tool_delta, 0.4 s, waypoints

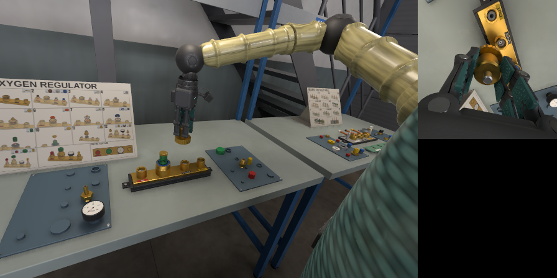R -51 281 613, 0 100 0, -23 0 -97, 36. Camera 1334, 6 45 89, 99 -14 0

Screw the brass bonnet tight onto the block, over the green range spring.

R465581501500500461489
